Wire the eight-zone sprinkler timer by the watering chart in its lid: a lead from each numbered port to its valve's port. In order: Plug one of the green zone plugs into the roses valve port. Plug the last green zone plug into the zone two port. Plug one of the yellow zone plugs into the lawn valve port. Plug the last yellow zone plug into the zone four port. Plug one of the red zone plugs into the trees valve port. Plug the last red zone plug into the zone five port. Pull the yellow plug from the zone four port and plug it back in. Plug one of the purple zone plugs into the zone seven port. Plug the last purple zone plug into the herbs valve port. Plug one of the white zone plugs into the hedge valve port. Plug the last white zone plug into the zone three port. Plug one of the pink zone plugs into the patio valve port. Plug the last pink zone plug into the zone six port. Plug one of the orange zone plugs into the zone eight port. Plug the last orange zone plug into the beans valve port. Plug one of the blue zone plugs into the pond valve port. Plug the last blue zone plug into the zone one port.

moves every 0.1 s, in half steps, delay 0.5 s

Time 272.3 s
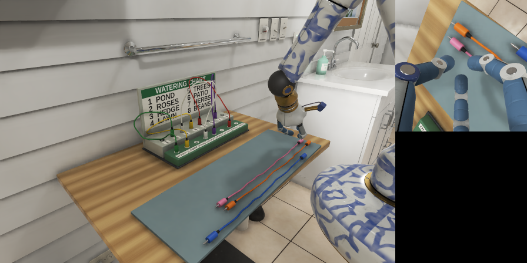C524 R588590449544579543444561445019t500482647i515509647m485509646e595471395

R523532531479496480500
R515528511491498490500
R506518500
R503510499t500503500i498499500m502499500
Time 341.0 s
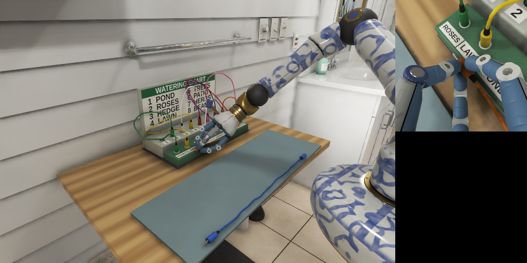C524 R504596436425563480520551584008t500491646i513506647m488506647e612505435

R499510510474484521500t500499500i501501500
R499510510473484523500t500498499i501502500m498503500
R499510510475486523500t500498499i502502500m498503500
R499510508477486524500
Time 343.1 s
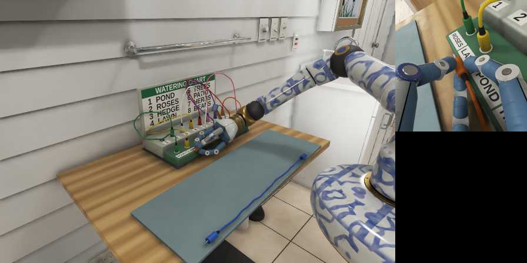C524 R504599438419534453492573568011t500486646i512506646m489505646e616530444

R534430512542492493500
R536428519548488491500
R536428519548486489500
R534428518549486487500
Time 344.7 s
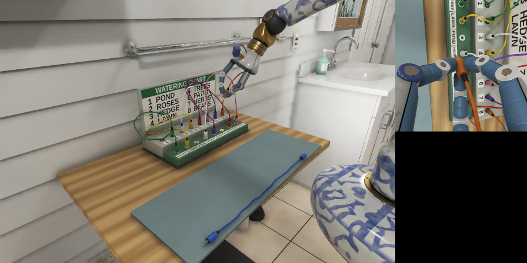C524 R526552451446584493469488594010t500487646i511506646m489505646e618473405

R488510559534478476500
R491548545526484479500e473522529
R496584524515490488500
R499608508
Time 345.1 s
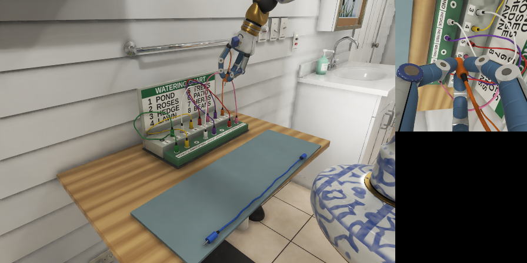C524 R527541463461592509450471581009t500487646i511505646m489505646e612471402

R499614502
R499610497
R501604498
R501594498
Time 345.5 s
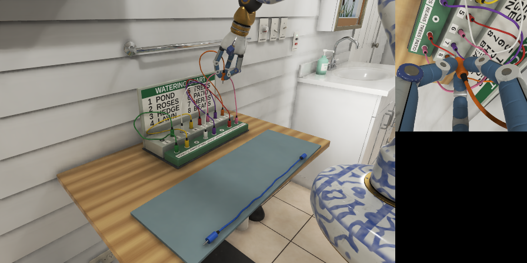C524 R526546474474593524434464566009t500487646i511505646m489505646e604475407

R501582498
R501558498
R503526499
hold
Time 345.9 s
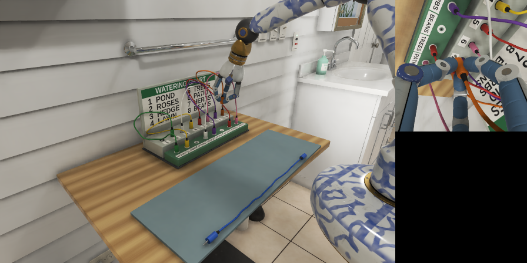C524 R525569475474593525433464565009t500487646i511505646m489505646e602480412

R500498500
hold
hold
R502508501501500498500
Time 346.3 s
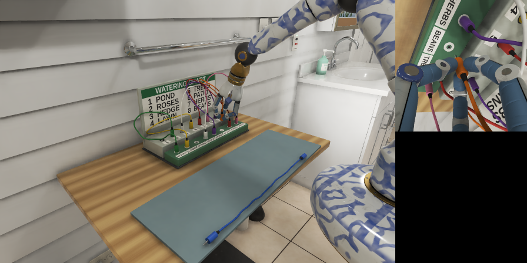C524 R526584475474593525433464565009t500486646i511505646m489505646e598485417

R501516503501500496500
R501520504
R501518504501500496500i488492493m512493493
R502518505
R501518503503500497500
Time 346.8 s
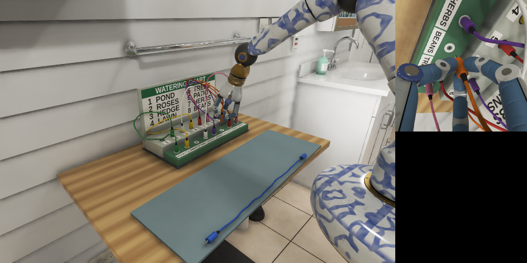C524 R526584475474593525433464565009t500486646i511505646m489505646e598485417

R501516503
R500512500
R500512500
R500510500i486493492m514493492
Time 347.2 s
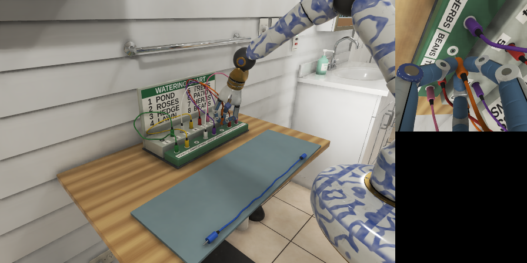C524 R526588476477594526432466565009t500486646i511505646m489505646e596486418

R500506500
hold
hold
hold
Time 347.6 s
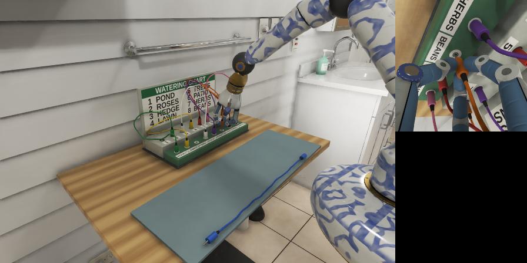C524 R526591476478594527432465565009t500486646i511505646m489505646e594487418

R500510500t500515492i479489486m521489486
R500516500t500522487i472485478m528485478
R500522500
R500522500t500521487i472484478
R500526500
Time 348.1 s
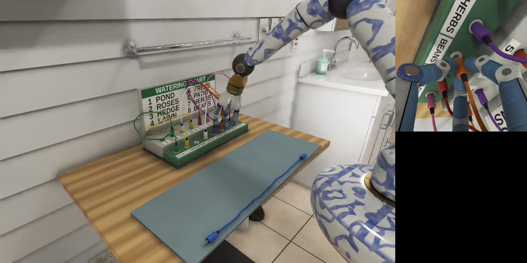C524 R526592476478594527432465564009t500487646i511506646m489505646e594488419

R500526500m528484478
R500524500498500499500
hold
hold
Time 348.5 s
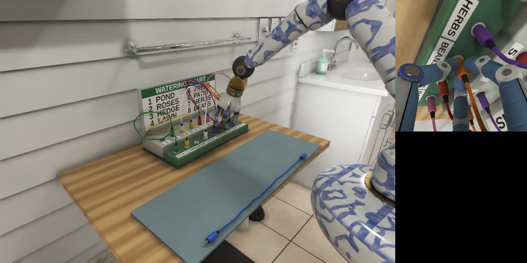C524 R526594476478594527432465564008t500488645i510506646m490506646e593489419

hold
hold
R497508501
R497496501t500518490i473483479m528484479e509502505
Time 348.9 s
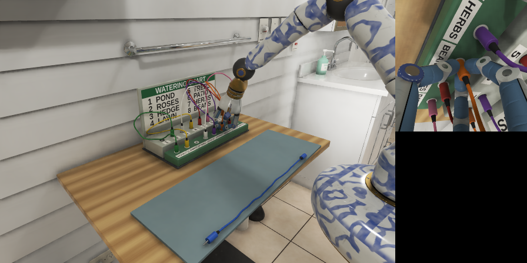C524 R526596476477593527432465564007t500490644i510507645m489506646e593489419

R498494499t500512494i481487486m520489486
R500496500t500499499i497497496m504498496
Rt500490502i508504501m493505501
Rt500488502i510505501m491507501
Rt500489502i510506501m490507501
Rt500494501i506503501m492506501
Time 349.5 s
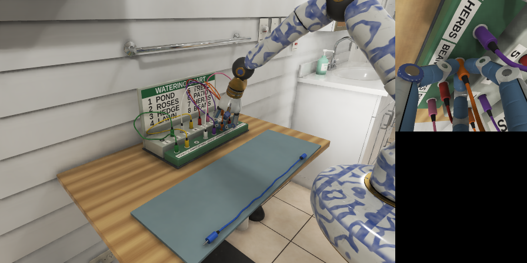C524 R526595476478594526432466565008t500489645i510507646m489505646e593489420

Rt500496501m494504500
Rt500496501
Rm498501500
Rt500496502i499500500m500500501
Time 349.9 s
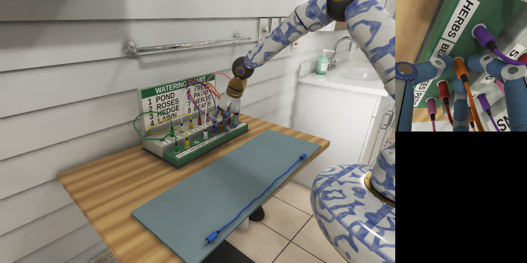C524 R526595476478594526432466565024t500480646i517510646m483510646e594489420

Rm501499500
Rt500496502m502499500
R500498500t500491502i503501500m498500500
R500482500t500486502i507503500m494503500
R500462500t500485501m493504500
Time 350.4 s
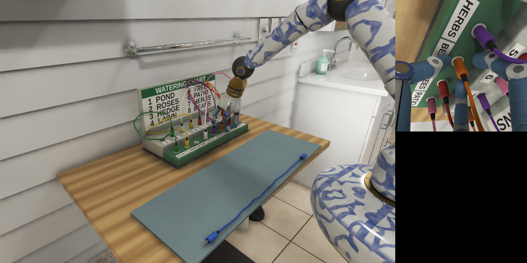C524 R526594476478594526432466565033t500478646i520512647m477514647e594489420

R502450501t500494499m494503499
R506446496t500507499i496498500m502499500
R515444486t500511499
R526442473t500511500m508495500
R538442464i497498500m505497500
R541444459t500503500i498499500m505497500
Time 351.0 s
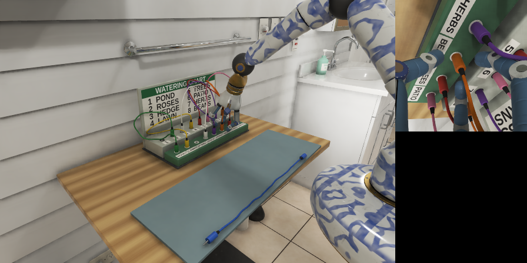C524 R526591476478594526432466565047t500466648i525514647m473515647e595488419

R544444458t500504498i494497498m504498498
R541448461t500501500i499500500m502499500
R525468475
R510488491
